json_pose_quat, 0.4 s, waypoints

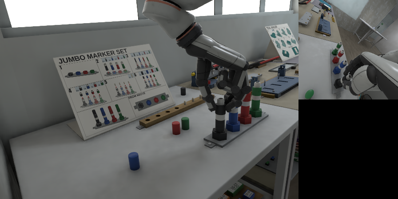R 459 177 961, 1 -1 -100, -41 -91 0, 17, tips 21 48 176, 34 85 178, 8 87 178, -15 61 79, -31 60 72. Base. Camera 60 553 1167, 87 -37 -32, -42 -90 -10
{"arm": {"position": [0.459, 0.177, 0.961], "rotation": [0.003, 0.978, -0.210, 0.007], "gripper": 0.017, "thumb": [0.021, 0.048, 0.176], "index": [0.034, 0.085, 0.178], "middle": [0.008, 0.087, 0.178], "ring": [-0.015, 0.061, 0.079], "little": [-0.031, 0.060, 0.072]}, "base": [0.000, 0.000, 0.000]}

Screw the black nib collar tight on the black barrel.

{"arm": {"position": [0.460, 0.176, 0.959], "rotation": [-0.001, 0.799, -0.602, -0.003], "gripper": 0.002, "thumb": [0.024, 0.067, 0.170], "index": [0.032, 0.077, 0.175], "middle": [0.008, 0.079, 0.174], "little": [-0.030, 0.058, 0.073]}}
